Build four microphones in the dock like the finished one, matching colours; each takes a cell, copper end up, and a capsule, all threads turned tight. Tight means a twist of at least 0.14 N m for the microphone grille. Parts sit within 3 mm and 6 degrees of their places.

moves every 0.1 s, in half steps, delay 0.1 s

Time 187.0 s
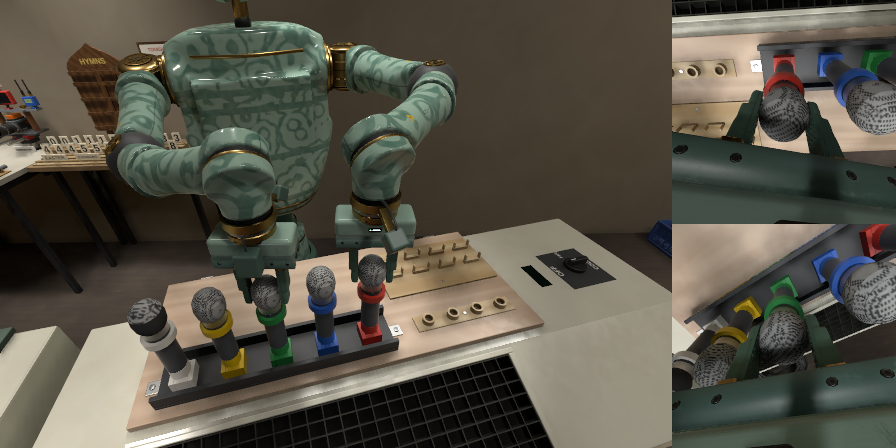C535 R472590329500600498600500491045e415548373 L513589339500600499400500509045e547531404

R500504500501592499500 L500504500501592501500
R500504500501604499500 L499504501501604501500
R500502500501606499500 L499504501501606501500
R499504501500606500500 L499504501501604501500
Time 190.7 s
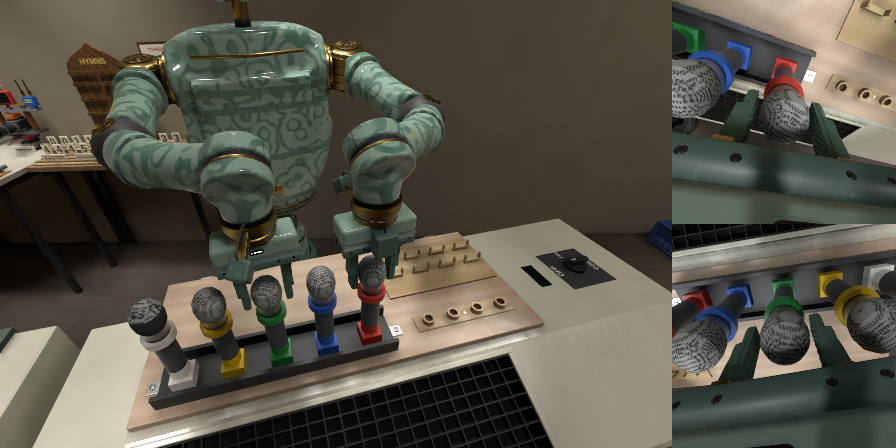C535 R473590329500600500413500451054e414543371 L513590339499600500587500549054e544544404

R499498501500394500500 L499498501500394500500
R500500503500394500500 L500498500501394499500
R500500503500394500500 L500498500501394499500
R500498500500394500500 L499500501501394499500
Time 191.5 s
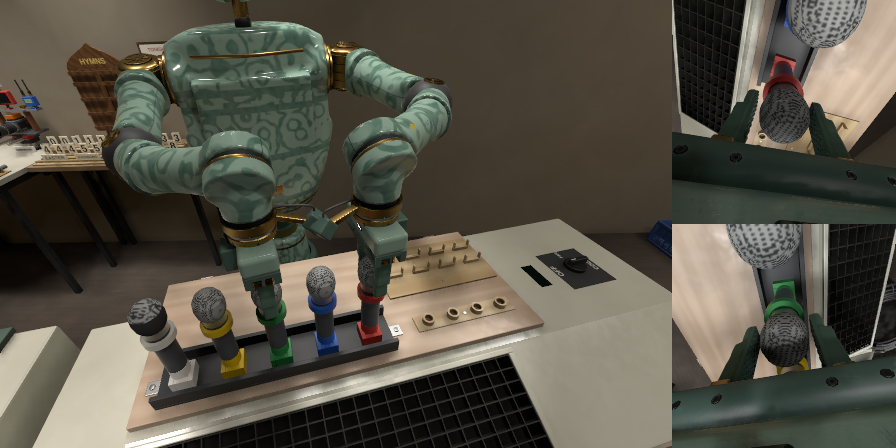C535 R473590329500600500548500412054e415547373 L513590339499600500451499587054e546537404

R501498501500394500500 L499498501501394499500
R500498500500394500500 L499498501501392499500
R500498500500392500500 L500498500500392497500
R499500501500394500500 L499500501500394500500
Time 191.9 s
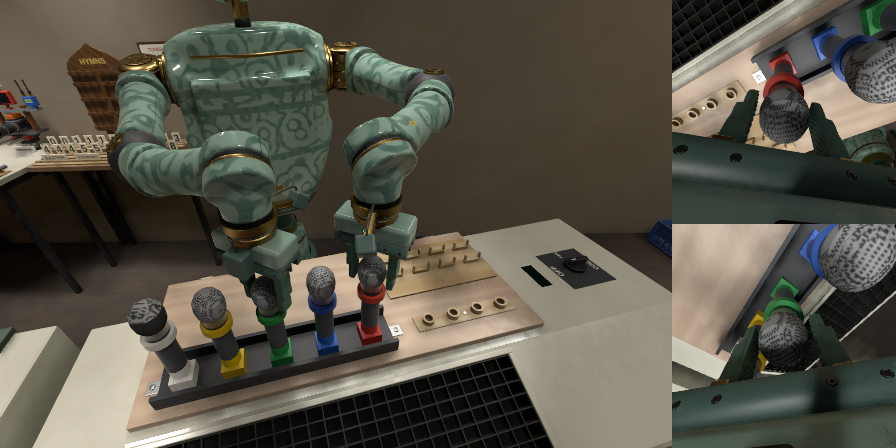C535 R473590329500600500596500472054e416548373 L513590339499600501404499527054e546533404

R499500501500394500500 L499498501500396500500
R501498501501394499500 L501498501501394499500
R501498501501394499500 L500498500501394499500
R499500501500394500500 L499500501501394499500e496474499
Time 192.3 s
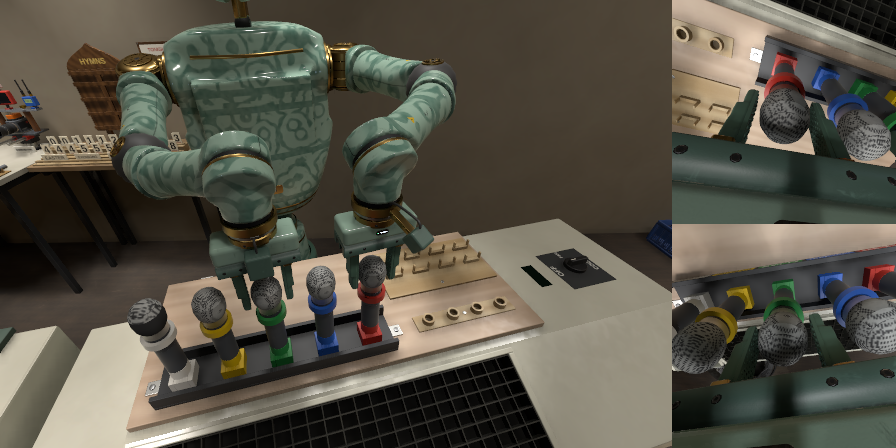C535 R473590329500600500583500556054e417549374 L513590339499600501418499443054e545529404

R499500501500394500500 L499498501501394499500
R501498501500402500500 L500498500499402499500
R500498500500436500500 L501498501499438499500
L501498501500476500500
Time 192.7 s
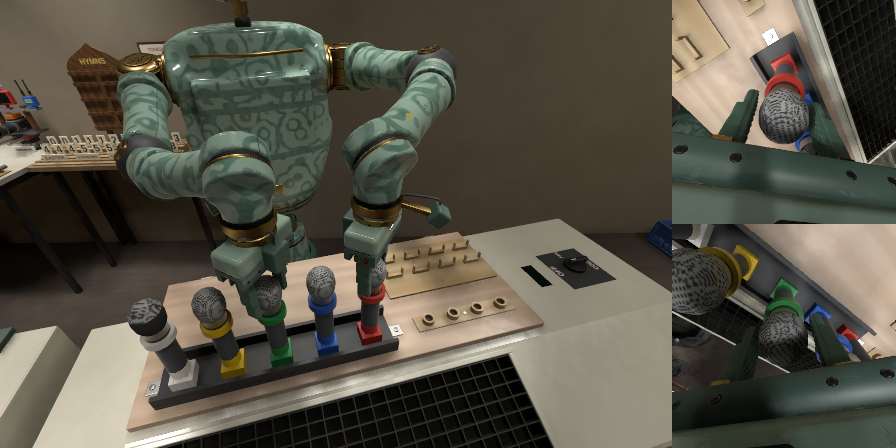C535 R473590329500600500534500594054e418550375 L513590339499600500467500406054e545524403

R499500501
hold
R499498501500500500460 L499498501500502500460
R499496501499504499460 L499498501499504499460
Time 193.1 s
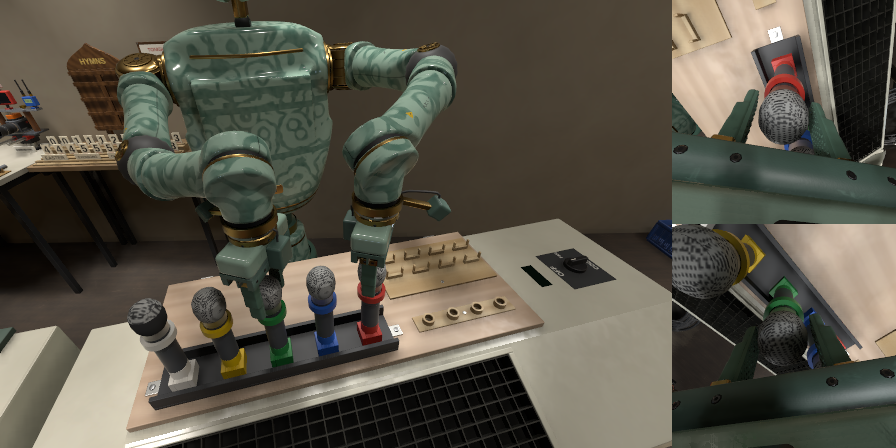C535 R473591329500600500530500595054e418550374 L513590339499600500471500404054e545524403

R499496501499514499460 L499496501499514499460
R499496501499550499490 L499496501497550500490
R501496501500586500490 L499496501499586501490
R501496501500604500490 L499496501499604501490
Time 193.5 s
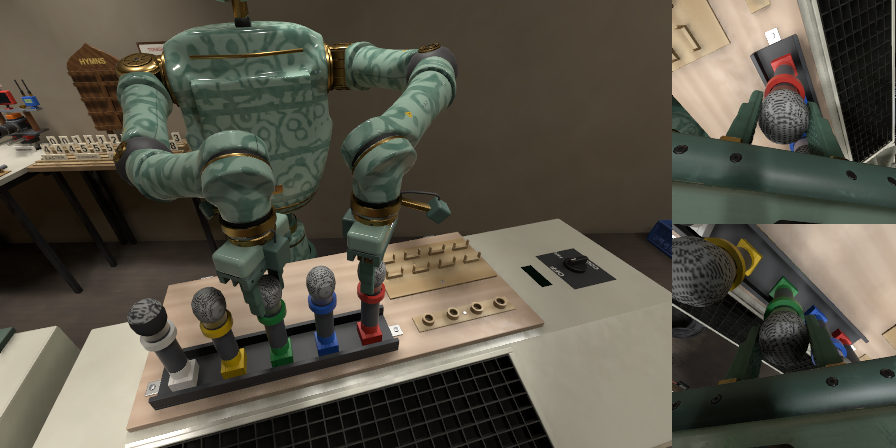C535 R473590330501600500552500585045e417550374 L513590339499600500448499414045e546526404

R500496503500604500500 L499496501499604501500
R499496501499578499500 L497498500499578501500
R499496501500552500500 L496498502500552500500
R499496501500540500500 L497498503499540501500
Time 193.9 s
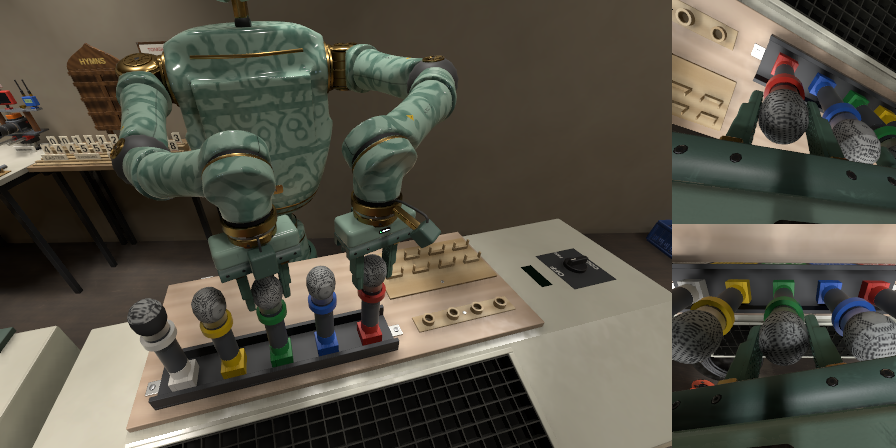C535 R473590329501600499593500536045e416549374 L513590339500600500407500463045e546530404

R499496501500536500500 L499496501499536501500
R500498503500536500500 L499496501499536501500
R500498503500540500500 L499496501500540500500
R499498501500564500500 L497498503500564500500
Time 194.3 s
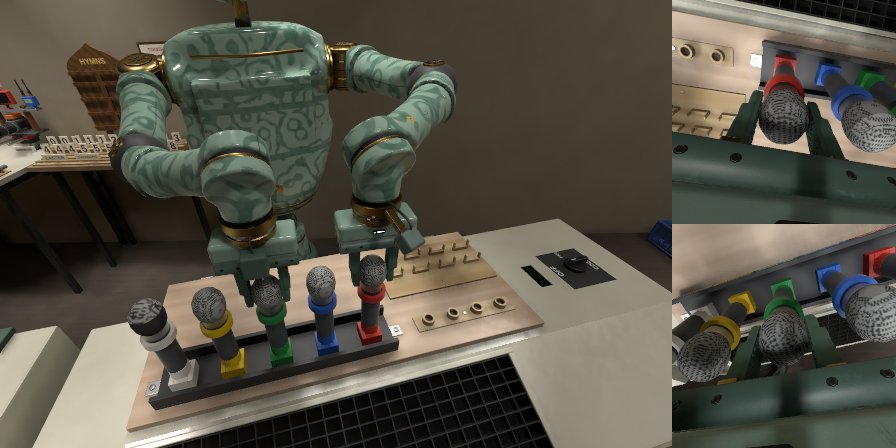C535 R473590329500600499600500505045e416549374 L513590339500600499400500495045e546531404

R499496501500592500500 L497498503500592503500
R499496501500606500500 L499498501500606503500
R500496503500608500500 L499498501500608503500
R500496503500608500500 L497498503500608500500
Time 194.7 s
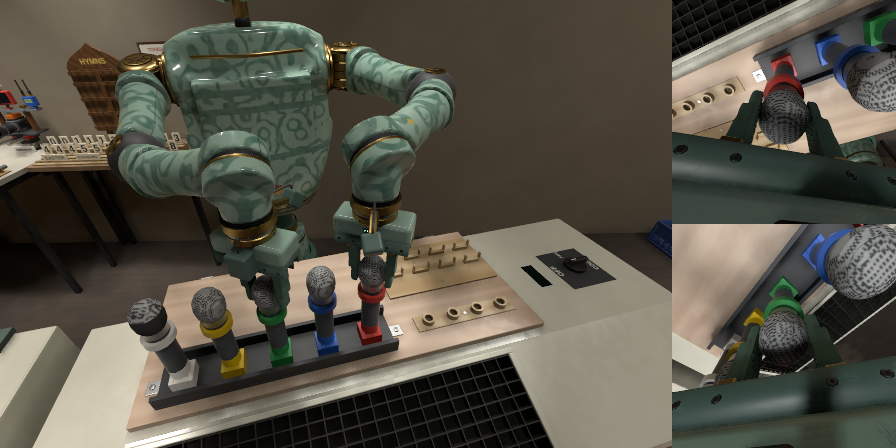C535 R473590329501600500584499446045e415548373 L513590339499600499416500554045e546536404

R499498504500608500500 L497498503500608500500
R497498503500610500500 L499498504501610501500
R499498501500608500500 L499498504501608501500e497512500
R499496501500608500500e494482495 L499498504500608500500
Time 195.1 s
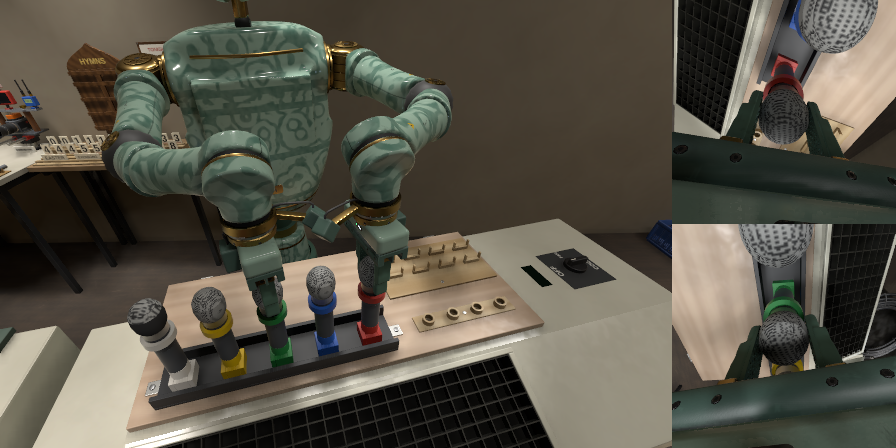C535 R473590329501600499519499402045e414546372 L513590339499600499481501598045e546539405

R500496503500610500500 L500498503500608500500
R500496503501608499500 L499498501500608500500
R500496503500608500500 L499498501500610500500
R500498503501608499500 L500498503500610500500
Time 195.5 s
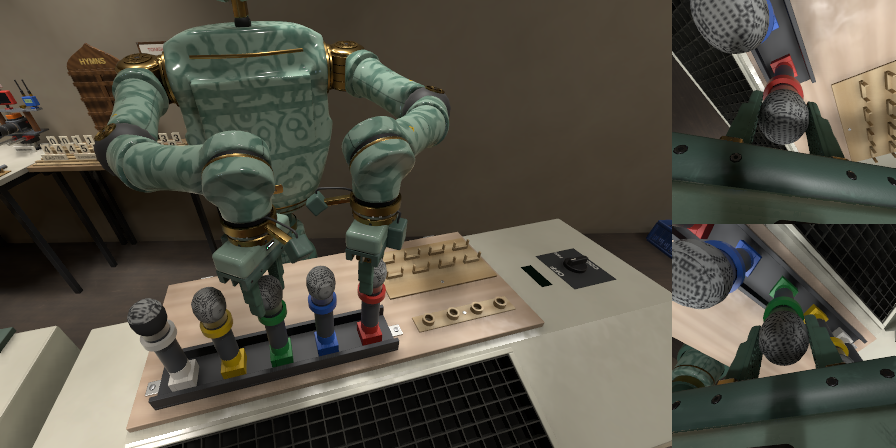C535 R473590329500600499443499418045e413543371 L513590339499600499557501582045e545543405

R500498503501610499500 L500498503500608500500
R500496503501610499500 L499498501500608500500
R500496503500608500500 L499498501500610500500
R499498501499608499500 L499498501499608501500
